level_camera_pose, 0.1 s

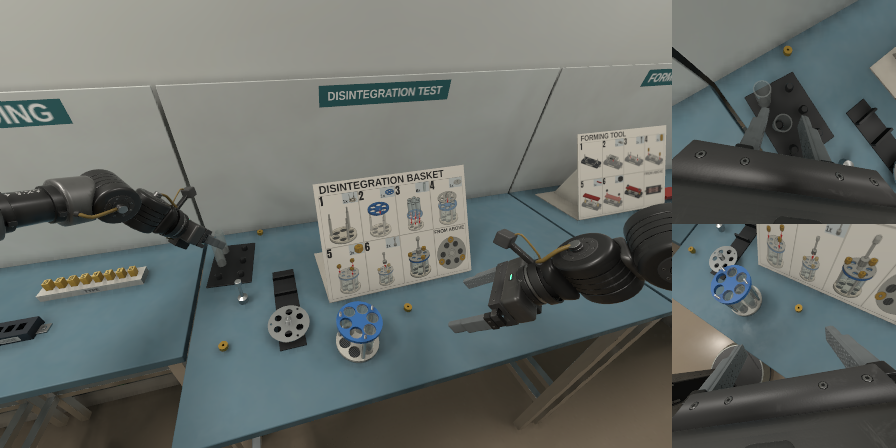R 248 438 337, -52 79 33, 54 0 84, 110. L -336 492 585, 32 81 49, 84 0 -55, 42. Base. Camera 584, 0 59 80, 100 0 0
R562609334448579533554500584110 L416623396532581549584500445042 B500500500

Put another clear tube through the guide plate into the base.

L416623396532582548584500445002
